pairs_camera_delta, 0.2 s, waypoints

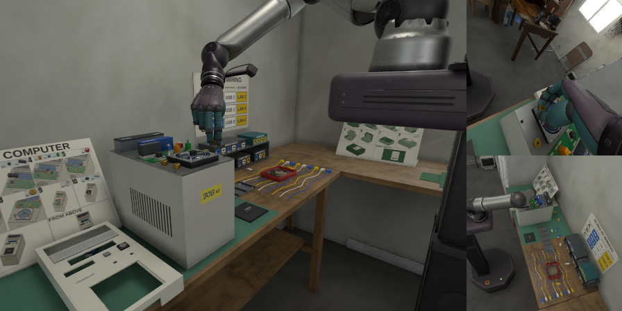R -44 -41 637, 0 96 27, -8 26 -96, 7, tips 16 36 124, 24 58 125, 6 58 125, -11 43 56, -22 42 51. Base. Camera 422, 0 -97 -26

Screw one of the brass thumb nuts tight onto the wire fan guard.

position x=-1 y=+2 z=-5 rotation rx=-0.1 ry=-36.5 rz=-10.5 grip=-7 thumb thumb_x=+1 thumb_y=+12 thumb_z=-4 index index_x=-1 index_y=-6 index_z=-2 middle middle_x=+0 middle_y=-5 middle_z=-2 ring ring_x=+0 ring_y=+0 ring_z=+0 little little_x=+1 little_y=-1 little_z=+1 | base forward=+0 left=+0 turn_left=+0.0
